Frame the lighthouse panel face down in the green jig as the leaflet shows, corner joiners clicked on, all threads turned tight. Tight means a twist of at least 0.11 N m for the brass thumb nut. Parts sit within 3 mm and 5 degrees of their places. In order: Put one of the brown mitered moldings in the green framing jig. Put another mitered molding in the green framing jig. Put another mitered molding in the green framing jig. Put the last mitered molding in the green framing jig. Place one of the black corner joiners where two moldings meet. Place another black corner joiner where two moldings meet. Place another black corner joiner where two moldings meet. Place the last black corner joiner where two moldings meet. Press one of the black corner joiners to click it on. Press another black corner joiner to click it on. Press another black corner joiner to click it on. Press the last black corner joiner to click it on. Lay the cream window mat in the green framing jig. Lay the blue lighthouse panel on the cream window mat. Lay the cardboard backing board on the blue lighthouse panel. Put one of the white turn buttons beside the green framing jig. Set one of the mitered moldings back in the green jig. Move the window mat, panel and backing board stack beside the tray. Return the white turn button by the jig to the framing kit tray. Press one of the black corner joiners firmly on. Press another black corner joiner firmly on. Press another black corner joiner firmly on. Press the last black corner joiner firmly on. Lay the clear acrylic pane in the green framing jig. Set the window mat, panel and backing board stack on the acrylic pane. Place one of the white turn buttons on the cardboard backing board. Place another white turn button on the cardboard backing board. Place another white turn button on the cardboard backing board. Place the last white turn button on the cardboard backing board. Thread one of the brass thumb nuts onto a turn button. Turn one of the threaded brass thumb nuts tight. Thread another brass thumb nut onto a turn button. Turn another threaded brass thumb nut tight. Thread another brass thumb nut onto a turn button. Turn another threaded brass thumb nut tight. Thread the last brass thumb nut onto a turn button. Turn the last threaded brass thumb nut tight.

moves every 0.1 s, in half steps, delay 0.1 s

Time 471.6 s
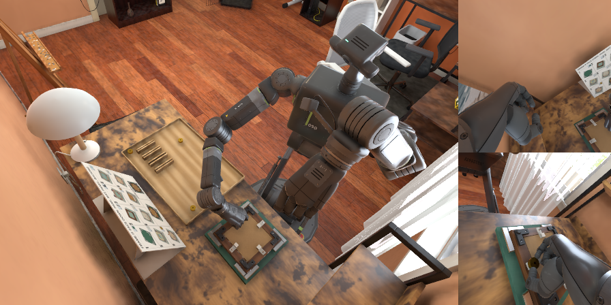C554 R525776360500600500599500485010t517529606i518564607m506543572r490540565l479539559e505724436 L540634312500600500575500566006t517468606i518438608m506457574r490459566l478461559e615636347

Rt501510496i502489495m500500497r500500497l501501497
Rm500500497r500500497
Rm500500497r500500497l500500498
Rm500500497r500500497l500500498
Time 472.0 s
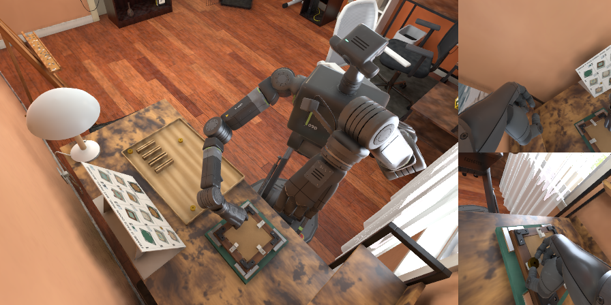C554 R525776360500600500599500485009t518529606i518564608m506544568r490540560l479539555e505724436 L540634312500600500575500566006t517468606i518438608m506457574r490459566l478461559e615636347

hold
Rm500500497r500501497l500501498
R500498500499502502500
R500498500499536502500
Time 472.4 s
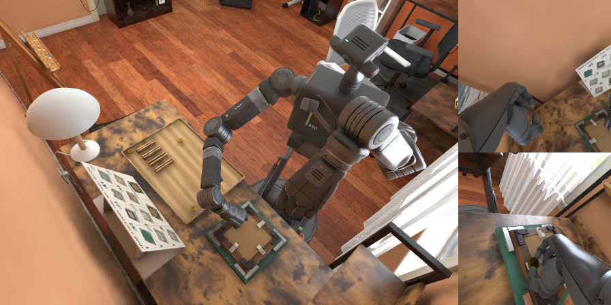C554 R525776360500600500599500484009t518530606i518564608m506544565r490541557l479540552e505724436 L540634312500600500575500566006t517468606i518438608m506457574r490459566l478461559e615636347

R499498502500578500500m500501498r499501499l500501499
R499498502500606500500
R499498502498614499500
R502498501498612499500r500502499l500501499e512536577
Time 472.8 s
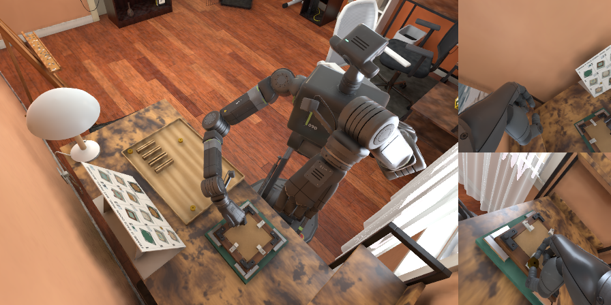C554 R525776360499600501570501429010t518529606i518564608m506545563r490542556l478541552e503728451 L540634312500600500575500566006t517468606i518438608m506457574r490459566l478461559e615636347

R502498501498608499500e531548559
R502498501498610499500
R502498501500614500500
R502498501500616500500
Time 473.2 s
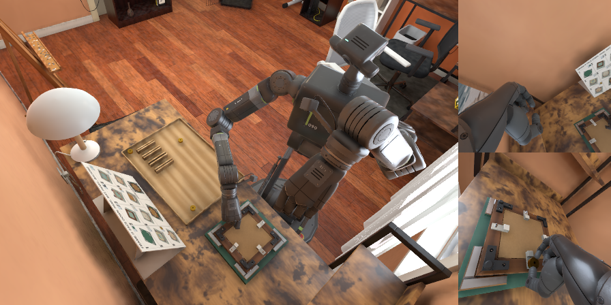C554 R524776360500600500512500401010t518529606i518564608m506545563r490543556l478542551e507735460 L540634312500600500575500566006t517468606i518438608m506457574r490459566l478461559e615636347

R502498501500616500500
R502498501500616500500
R502498501502614501500t500509496i502490495
R502498501502586501500t500504498i501495498
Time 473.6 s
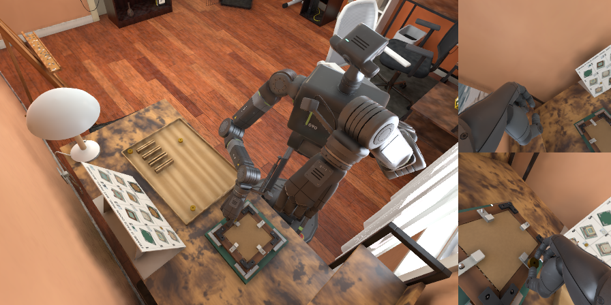C554 R525776361501600500438500422010t518529606i518564608m506545563r490543556l478542551e521747457 L541634312500600500575500566006t517468606i518438608m506457574r490459566l478461559e615636347

R503498500502542501500t500500499i500501500
Rt500499500
Rt500498500i499502500
Rt500497500i499503500
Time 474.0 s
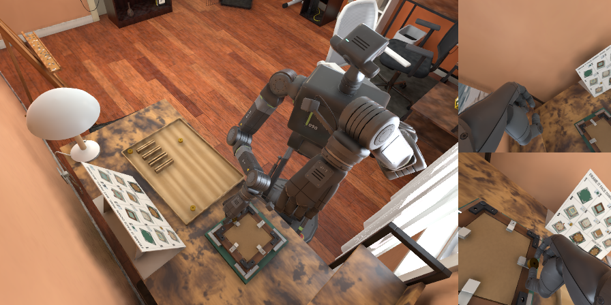C554 R525776361500600499418500443012t517528607i518565608m506545563r490543556l478542551e530751450 L541634312500600500575500566006t517468606i518438608m506457574r490459566l478461559e615636347

Rt500496500i499504500
Ri500503500
R504498501500498500500t500499500m500499503r500498502l501499502
R502498501500468500500m500499507r500499504l500499503
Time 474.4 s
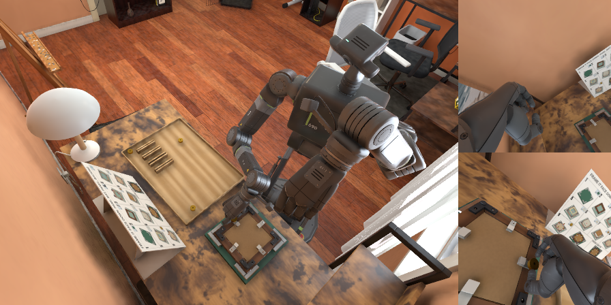C554 R525776361500600500418500442017t517524607i517569608m506544563r490543556l478542551e530751450 L541634312500600500575500566006t517468606i518438608m506457574r490459566l478461559e615636347

R500498500502426501500m500499508r500498507l501498506
R500498500502396501500m500500506l500499503
R501496498500386500500m500500504r500500504
R501496498498384499500m500500503r500500502l500500502
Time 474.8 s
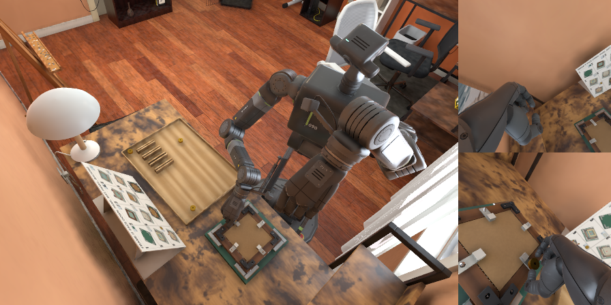C554 R525776360499600501467501406017t517524606i517569608m506543572r490541563l478540556e517744458 L540634312500600500575500566006t517468606i518438608m506457574r490459566l478461559e615636347

R501496498498386499500r500500502
R501496498498388499500
R501496498498390499500r500500501l501500501
R501496498498390499500r500499501
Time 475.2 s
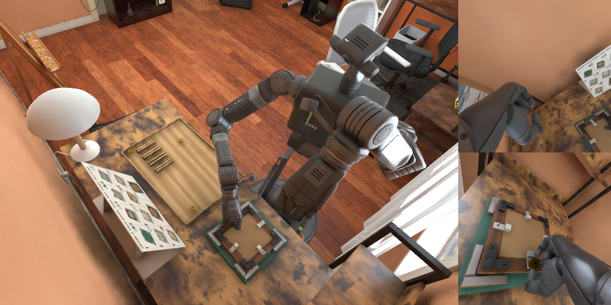C554 R525776360499600501533501406017t517524606i517569608m506543574r490541565l478540558e507735459 L540634312500600500575500566006t517468606i518438608m506457574r490459566l478461559e615636347

R504496498500386497500t500501500i500499500l501499502
R505496497500386497500t500505500i500495500
R507496498500386497500i500495500
R506494500498412499500t500504500i501495500
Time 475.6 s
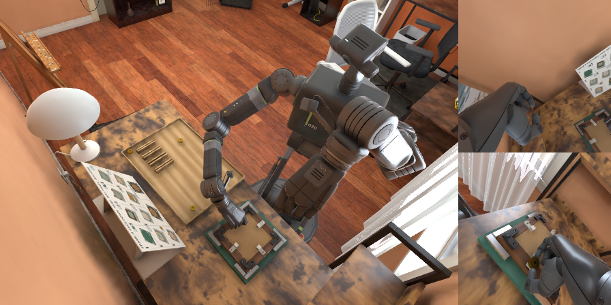C554 R525776360499600500590501456013t517527607i517566608m506543574r490540566l479539560e503728446 L540634312500600500575500566006t517468606i518438608m506457574r490459566l478461559e615636347

R504494501500454500500t500501500i500500499
Rt500501499i501496498m500500499r500500499l500500499
Rt500506497i501492496m500500497r500500497l500500497
Rt501509495i502490495
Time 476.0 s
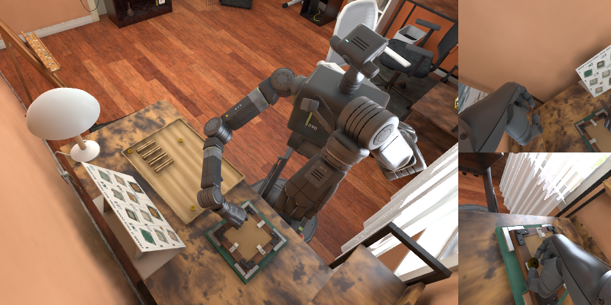C554 R525776360500600500599500485010t518528606i518563607m507543573r490540565l479539558e505725436 L540634312500600500575500566006t517468606i518438608m506457574r490459566l478461559e615636347

R500498500500510500500i502491496m500500497r500500497l501500497
R500498500500548500500t501511496i502489496m500500497r500500497
R500498500500588500500m500500497r500500497l501501498
R499498502500612500500m500500497r500500497l500500498
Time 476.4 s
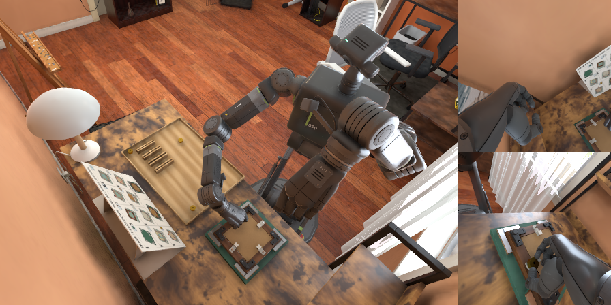C554 R525776360500600500590501456009t518529607i518563608m507543569r490540561l479539555e504727444 L541634312500600500575500566006t517468606i518438608m506457574r490459566l478461559e615636347

R499500502498614499500t501511495m500500497r500500497l500500498
R500500503498610499500e518540574
R500500503498610499500m500500497r500501498l500501498e539554555
R500500503500612500500
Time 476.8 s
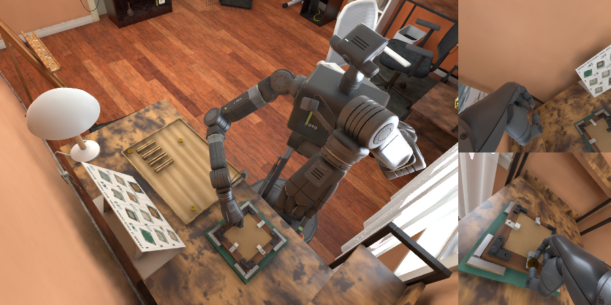C554 R525776360500600501534500406009t517529607i518563608m507543565r490540558l479540553e506734458 L540634312500600500575500566006t517468606i518438608m506457574r490459566l478461559e615636347

R503500503500614500500
R503500503500614500500m500501499r500501499l500501499
R503500503500616500500
R503500503502616501500
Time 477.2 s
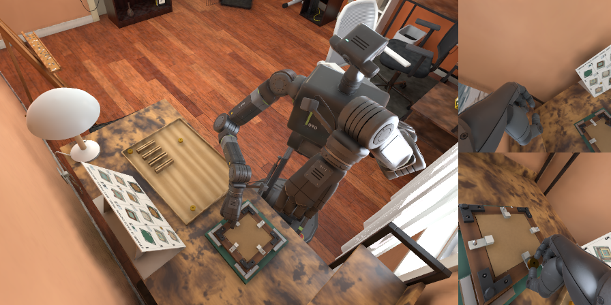C554 R525776360501600500467501406010t517529607i518563608m507544563r490541557l478541551e515743460 L540634312500600500575500566006t517468606i518438608m506457574r490459566l478461559e615636347

R503500503500608503500t501508496i501492496r500501499
R502500501500572503500t500503499i500497499r499500500
R502500501502532501500t500499500i500501500r500499500
Rt500498500
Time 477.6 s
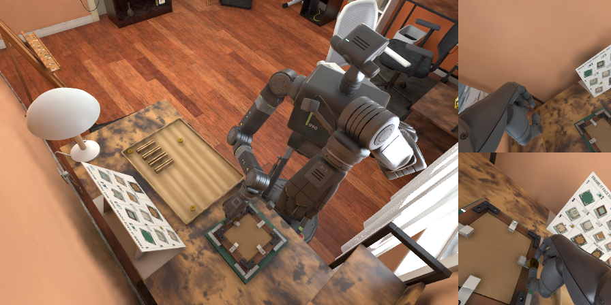C554 R525776361500600500419500441010t517529607i518564608m507544563r490541556l478541551e531752451 L541634312500600500575500566006t517468606i518438608m506457574r490459566l478461559e615636347

Rt500497500i500502500
Rt500497500i500503500
Rt500496500i500504500
Rt500498500i500504500m500499502r500500502l500499501
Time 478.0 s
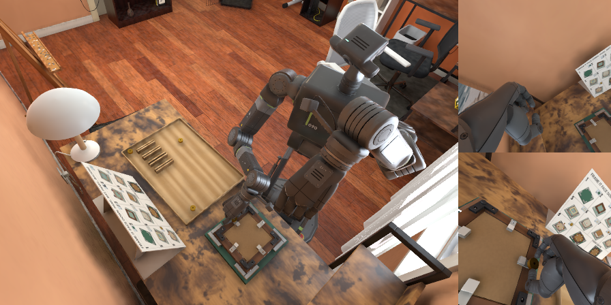C554 R525776361500600500418500442016t517525607i518567608m507544563r491540557l478541551e532752450 L540634312500600500575500566006t517468606i518438608m506457574r490459566l478461559e615636347

R503496500500492500500i499502500m500499506r500499503l500499504
R501498498500456500500t500501500r500500507l500499503
R498498499499416502500m500500506l501499505
R500498500499392502500m500500505r500500503
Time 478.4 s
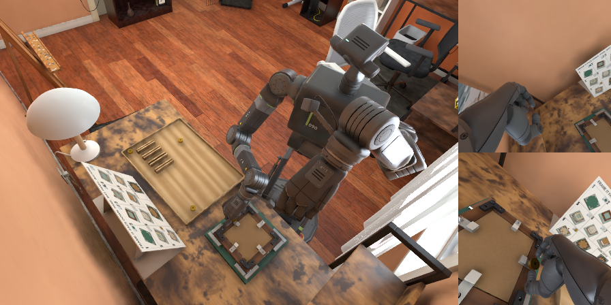C554 R525776360500600501431501428017t517524607i517569608m507543569r491540562l478540555e530751451 L541634312500600500575500566006t517468606i518438608m506457574r490459566l478461559e615636347

R501496498498386499500m500500504r500500502l500499504
R501496498498384499500r499500502l500500502
R501496498498384499500
R501496498498388499500m500500501l500500501
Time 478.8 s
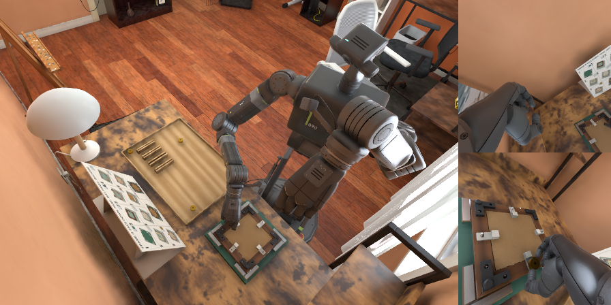C554 R525776360499600501512501401016t517525607i517569608m507543573r490540565l479539559e510738460 L540634312500600500575500566006t517468606i518438608m506457574r490459566l478461559e615636347

R503496497498390499500r500500501
R503496497498388499500
R504496498498388499500t500502500i500497500
R506496500500386497500t501505500i501495500
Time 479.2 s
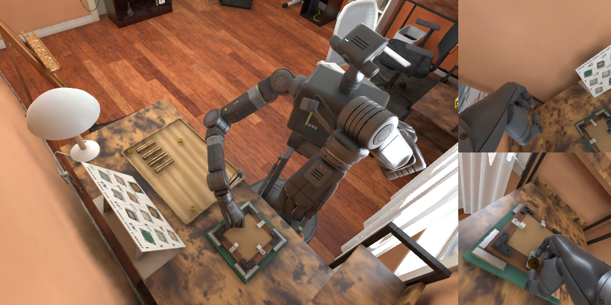C554 R525776360499600501571501429016t517525607i517569608m507543574r490540566l478539560e504731453 L540634312500600500575500566006t517468606i518438608m506457574r490459566l478461559e615636347

R507496501501390498500i501495500
R506496500500424500500i501495500
R503496500500466500500t499499499i500498499
R502498501500492500500t499503497i501495497m500500498r500501498l501501498
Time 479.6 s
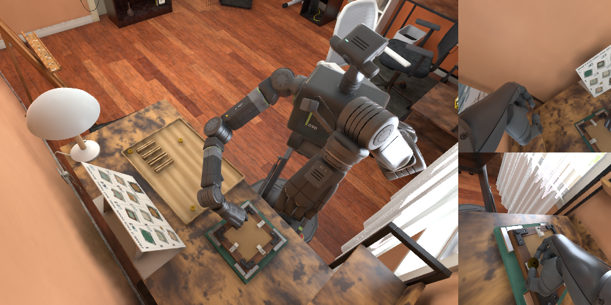C554 R525776359500600500599500484011t518528607i518564609m507543574r490540566l478539560e505725436 L540634312500600500575500566006t517468606i518438608m506457574r490459566l478461559e615636347

Rt500508496i502491495m500500497r500500497
R502498501t500505498i501495497m500500497r500500497l501500497
R502498501500520500500t500502499i500497498m500500497r500500497l501500497
R502498501500562500500m500500497r500500497
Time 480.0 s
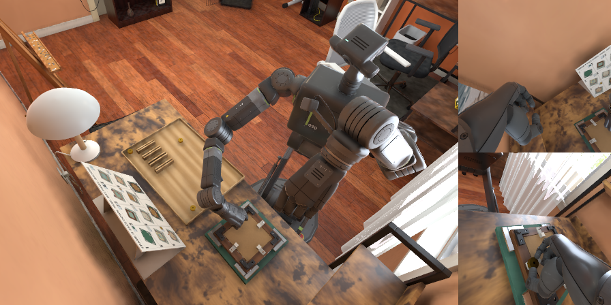C554 R525776359500600500598500480010t517529606i518564607m507543571r490540563l479539556e505726437 L540634312500600500575500566006t517468606i518438608m506457574r490459566l478461559e616636347

R500498503500596500500m500500497r500500497l500500498
R500498503500612500500t501503498i501495498m500500497r500500497l500500498
R500498503498614499500t501504498i501494498m500500497l500500498
R503498503498610499500t501505498i501493498m500500497r500501497l500501498e523542568
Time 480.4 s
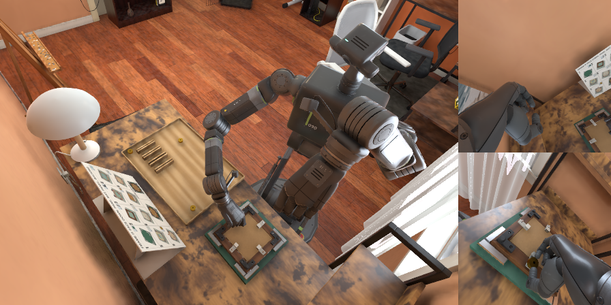C554 R524776360499600501569501428009t517529606i518564607m507543567r490540559l479540554e504729450 L540634312500600500575500566006t517468606i518438608m506457574r490459566l478461559e616636347

R503498503498610499500t501507497i501491497m500500497l500501498e547560549
R504498501498612499500t502508496i502490495m500501498
R504498501500614500500i502490495r500501499l500501499
R504498501500616500500m500501499l500501499
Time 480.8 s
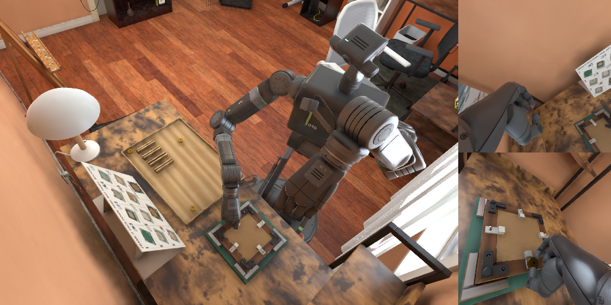C554 R524776360501600501491501400010t517529606i518564607m507544564r490541557l478541552e514742460 L540634312500600500575500566006t517468606i518438608m506457574r490459566l478461559e615636347

R504498501500616500500t501508496m500501499r500501499
R503498500499616502500
R503498500500600503500t501505498i501494497
R504498498502558501500t500501500i500499500
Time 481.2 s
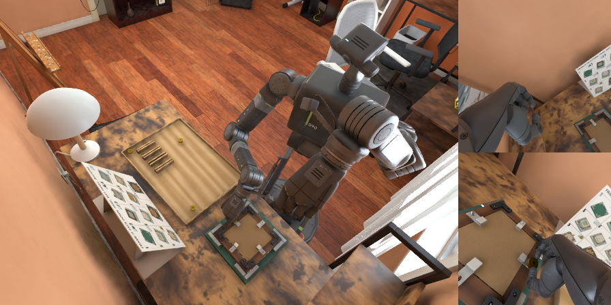C554 R525776361501600499425500434010t517529607i518564607m507545563r490542556l478542551e531752452 L541634312500600500575500566006t517468606i518438608m506457574r490459566l478461559e615636347

R503498497502522501500t500499500i500501500m500499501
Rt501498500i500502500
Rt501497500i500503500
Rt501497500i500503500
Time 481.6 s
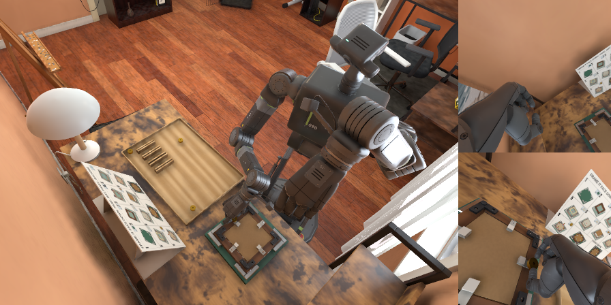C554 R525776361500600500419500442013t516527607i518566608m507544564r490542556l478542551e533753450 L540634312500600500575500566006t517468606i518438608m506457574r490459566l478461559e615636347

Rt501497500i500503500
Rt500498500
R502498501500484500500m500500504r500500503l500499501
R502498501500444500500t500501500m500500506r500499504l501498505
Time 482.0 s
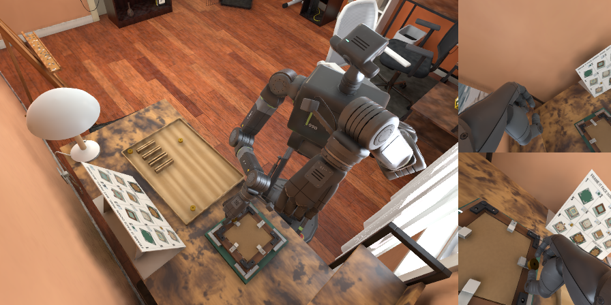C554 R525776360500600500421500439017t517524607i518569608m507544565r490542557l478541551e533752450 L541634312500600500575500566006t517468606i518438608m506457574r490459566l478461559e615636347

R500498500500406500500t500501500i499500500m500499507r500498507l500499504
R500498500500388500500m500500506l500499503
R500496500500384500500r500500504l500500502
R501496498498384499500m500500502r500500502
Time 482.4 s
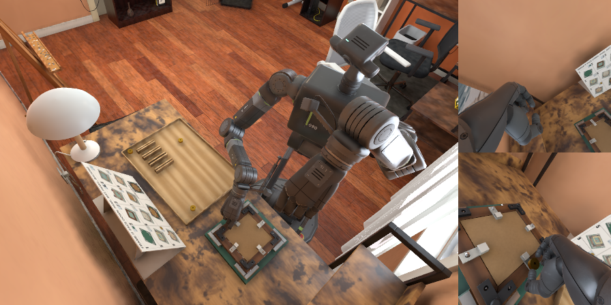C554 R525776360500600501469501405016t517525607i517569608m507543572r490540563l478540556e522747458 L541634312500600500575500566006t517468606i518438608m506457574r490459566l478461559e615636347

R501496498498386499500r500500502l500500502
R501496498498386499500m500500501
R503496497498388499500l500500502
R503496497498386499500l501499502
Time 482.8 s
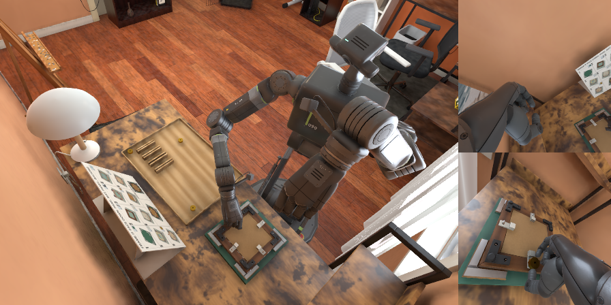C554 R525776360499600501553502415016t517525607i517569608m507543574r490540566l478540558e506733455 L540634312500600500575500566006t517468606i518438608m506457574r490459566l478461559e615636347

R505496497498386499500t501505500i501496500
R505494497498384499500i501495500
R506494500500400497500t500504500i500495500
R504494501501440498500t500498499i500499499
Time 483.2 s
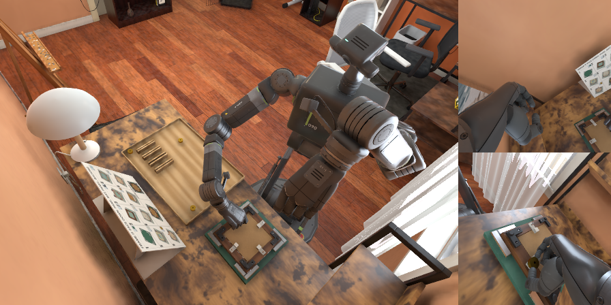C554 R525776359500600500597500475010t518529607i517565608m507544574r490540566l479539560e506727438 L540634312500600500575500566006t517468606i518438608m506457574r490459566l478461559e615636347

Rt500502498i501496498m500500498r500500499l500501499
R502498501500498500500t500506497i501493497m500500497r500500497l501500497
Rt500503499i501497499m500500497l501500497
R502498501500504500500t500503499i500496499m500500497r500500497
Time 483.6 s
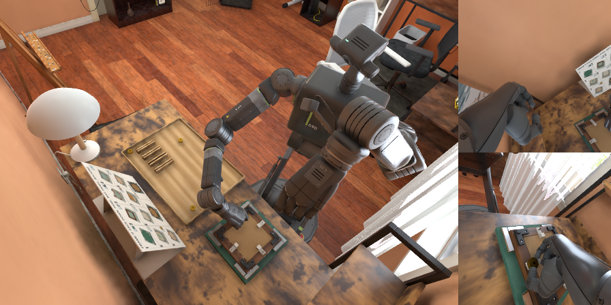C554 R525776360500600500599500485010t518529606i518564607m507544572r491540564l479539558e506726436 L541634312500600500575500566006t517468606i518438608m506457574r490459566l478461559e616636347

R502500501500536500500m500500497r500500497l500500497
R500500500500578500500t500504499i501494498m500500497
R499500502500604500500t500505498m500500497r500500497l500500498
R497500503500614500500m500500497l500501498
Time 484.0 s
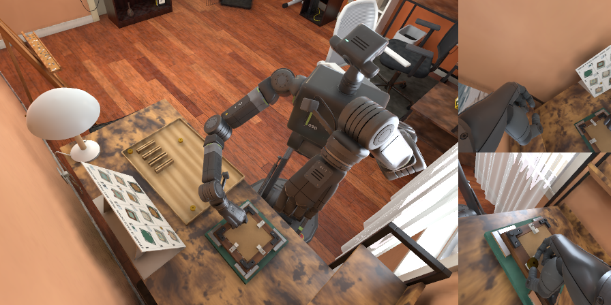C554 R525776360500600500583500445009t517529606i518564607m507544567r491540560l479539554e505729447 L540634312500600500575500566006t517468606i518438608m506457574r490459566l478461559e615636347

R500500503500614500500m500500497r499501498
R500500503498610499500m500501498l500501499e520534562
R502500501498610499500m500501500r499502500l500501500
R503500503500614500500t501503499i501495499m500500502
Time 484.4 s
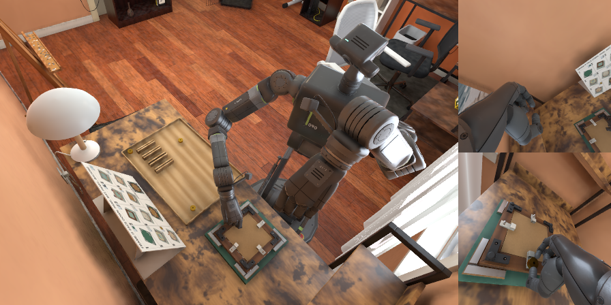C554 R525776360500600501522501402010t517529606i518564608m507544565r490541558l479540553e508736459 L540634312500600500575500566006t517468606i518438608m506457574r490459566l478461559e615636347

R503500503499616502500m500499503r500501502l500500502
R502500501499616502500r500500502
R503500503500616500500
R504500501500616500500i500496498m500500501
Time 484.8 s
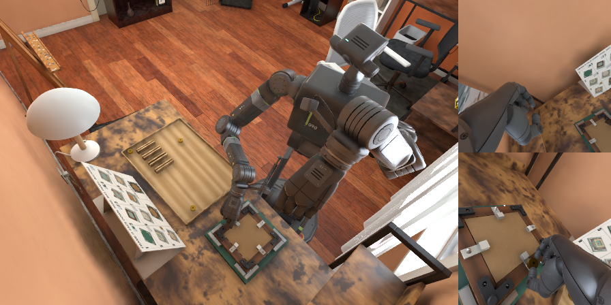C554 R524776361501600500446501416009t517529607i518564608m507543568r490541560l478541555e522747456 L541634312500600500575500566006t517468606i518438608m506457574r490459566l478461559e615636347

R503500500500586503500t500501499i500498499
R503500500500542503500t500500499i500501500m500500499
Rt500499500m500500499
Rt500498500i500502500
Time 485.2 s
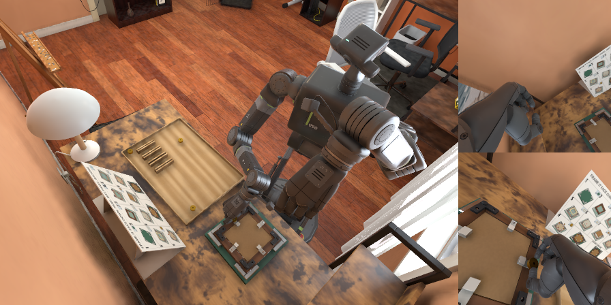C554 R525776361500600500419500442010t517529606i518564608m507543567r490541561l478541555e531752450 L541634312500600500575500566006t517468606i518438608m506457574r490459566l478461559e615636347

Rt500497501i500503500
Rt500495501i500504500
hold
Rt500499500i499502500m500500503r500500502l500500501
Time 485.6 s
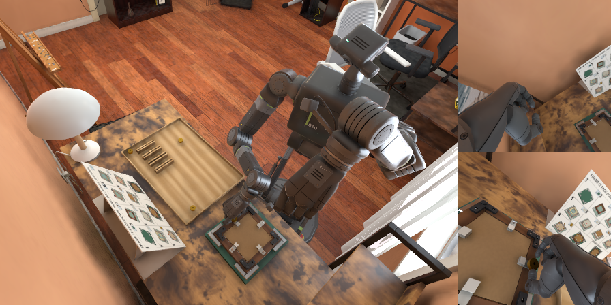C554 R525776361500600500419500442017t517524607i518568608m507543567r490541561l478541555e531752450 L541634312500600500575500566006t517468606i518438608m506457574r490459566l478461559e615636347

R502498501500470500500m500500505r500499503l500500502
R501498498500426500500m500500505r500499503
R500498500500396500500m500500503r500499503l500500502
R500496500500386500500m500500502r500500502
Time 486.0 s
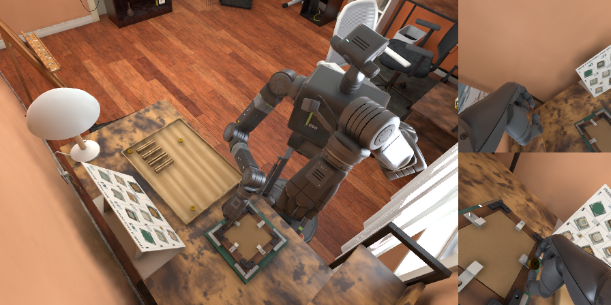C554 R525776360500600501449501414017t517524607i517569608m507543573r490540564l478540557e522747456 L541634312500600500575500566006t517468606i518438608m506457574r490459566l478461559e615636347

R501496498498386499500r500500502
R501496498498384499500l501500501
R501496498498388499500
R501496498498388499500l500499501
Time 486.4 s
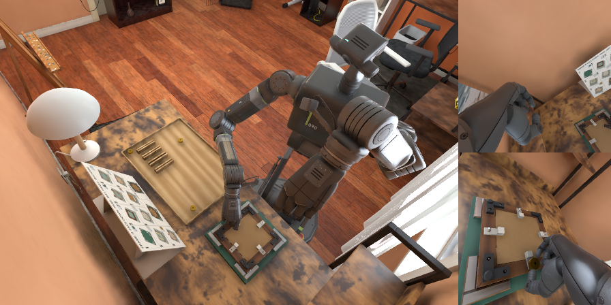C554 R525776360499600502525502403017t517524607i517569608m507543574r490540566l479540558e507735459 L540634312500600500575500566006t517468606i518438608m506457574r490459566l478461559e615636347

R503496497498390499500l500499501
R503496497498388499500t501501500i500499500
R505496497498386499500t501505500i501495500
R507496498498386499500
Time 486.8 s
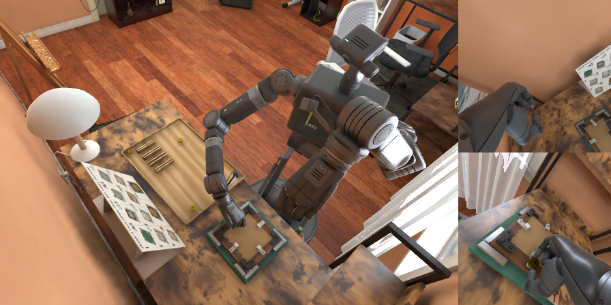C554 R525776360499600500585501447014t517526607i517567608m507543574r490540566l478539559e504728446 L540634312500600500575500566006t517468606i518438608m506457574r490459566l478461559e615636347

R506494500500410497500i500495500
R503494500501456498500t499498500i500495500
Rt499500499i500498499
Rt500505497i501495497m500500498r500500498l501500498
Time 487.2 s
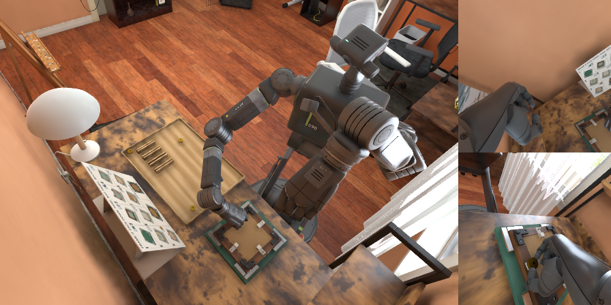C554 R525776359500600500599500484011t517527607i518563608m507543574r490540566l478539559e505725436 L541634312500600500575500566006t517468606i518438608m506457574r490459566l478461559e615636347

R500498503500500500500t501509496i502491495m500500497r500500497
Rt501504498i501495497m500500497r500500497l501500497
Rm500500497r500500497
R502500501500510500500i501494497m500500497r500500497l500500498
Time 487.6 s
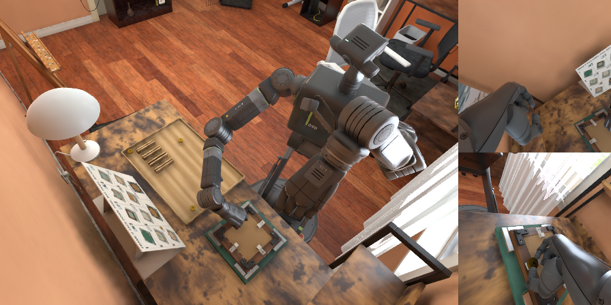C554 R525776360500600500599500484009t517529606i518564608m507543570r490540563l479539556e505725436 L540634312500600500575500566006t517468606i518438608m506457574r490459566l478461559e616636347

R502500501500548500500t500504498i501493497m500500497r500500497l500500498
R502500501500588500500m500500497r500500497l500501498
R500500503500610500500t500505497i501492496m500500497r500501497l501501498
R500500503500614500500t501506497i502491496m500500497l500501498
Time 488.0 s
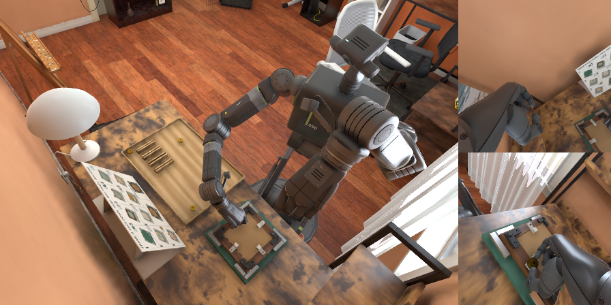C554 R525776360500600501579501439009t517529606i518564607m507543566r490540559l479540553e504729448 L540634312500600500575500566006t517468606i518438608m506457574r490459566l478461559e615636347

R503500503498610499500t501507497r500501498l500501498e516538573
R503498503498612499500i502490495m500501498e538554557
R503500503498614499500r500501499l500501499
R503500503500614500500m500501499r500501499
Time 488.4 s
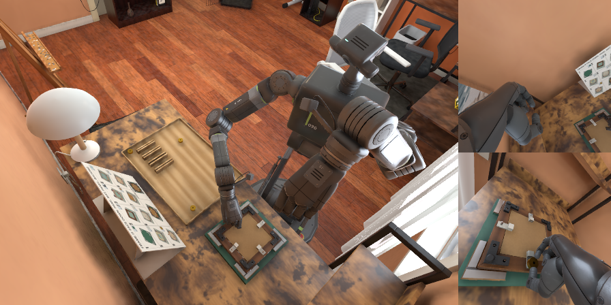C554 R524776360500600501515501401010t517529606i518564607m507544563r490541557l478542551e509737460 L540634312500600500575500566006t517468606i518438608m506457574r490459566l478461559e615636347

R504500501499614502500
R503500500499616502500
R503500500500616500500t501506497i501491496r499501499
R503500500500608500500t501503499i501495498
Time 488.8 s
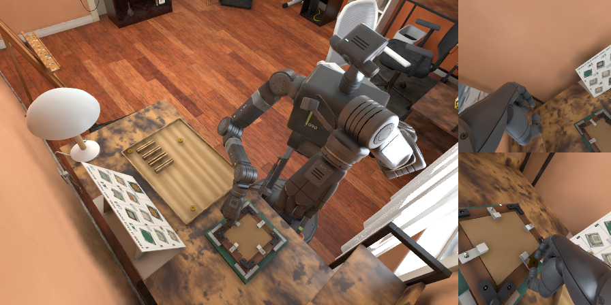C554 R525776361501600500441501419010t517529606i518564607m507545563r490542556l478542551e524749455 L541634312500600500575500566006t517468606i518438608m506457574r490459566l478461559e615636348

R503500500500572503500t500501499i500498499r500500501
R501500498500532503500t500499500i500501500r501499500
Ri500502500
Rt500498500i500503500
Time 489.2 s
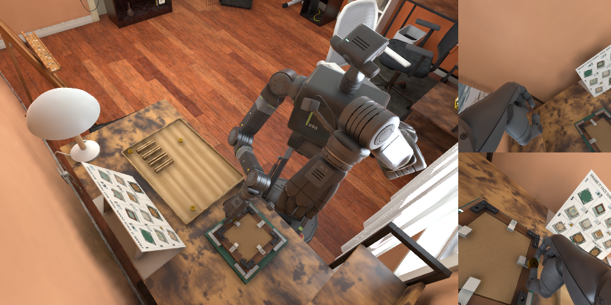C554 R525776361500600500419500442011t516528606i518564607m507545563r491542556l478542551e532752450 L541634312500600500575500566006t517468606i518438608m506457574r490459566l478461559e615636348

Rt501497500i500503500
Rt500496501i499503500
Rt500497500i500502500
R503496500500494500500t500499500i500501500m500499504r499500503l500499501
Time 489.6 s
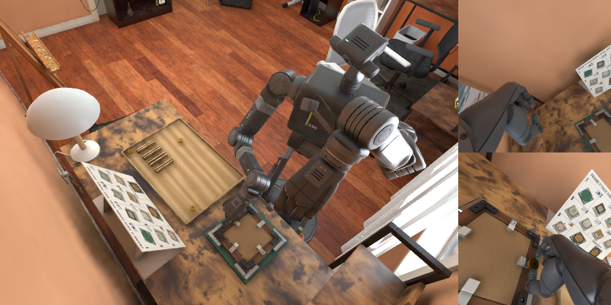C554 R525776361500600500419500442016t516525607i517568607m507545563r491541556l478542551e532752450 L540634312500600500575500566006t517468606i518438608m506457574r490459566l478461559e615636348

R503496500500456500500m500500506r499499503l500498505
R500498500500416500500t501501500m500500506r500499507l500499503
R499498502500392500500m500500506l501498504
R500496500498386499500m500499505r500500504l501498503
